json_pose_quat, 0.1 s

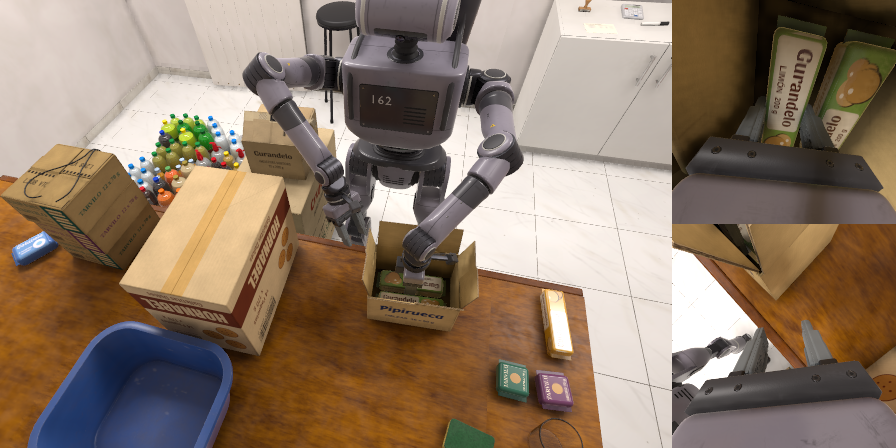R 491 -46 110, 24 36 -90, 85 -53 1, 49. L 561 129 38, -7 -1 -100, 99 9 -7, 48. Camera 1087 119 970, -57 -21 -79, -27 96 -6
{"right": {"position": [0.491, -0.046, 0.110], "rotation": [0.102, -0.851, -0.476, -0.196], "gripper": 0.049}, "left": {"position": [0.561, 0.129, 0.038], "rotation": [0.024, -0.675, -0.736, 0.028], "gripper": 0.048}}

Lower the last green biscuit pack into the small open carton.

{"right": {"position": [0.491, -0.047, 0.110]}, "left": {"position": [0.561, 0.129, 0.037], "rotation": [0.025, -0.675, -0.736, 0.028], "gripper": 0.058}}
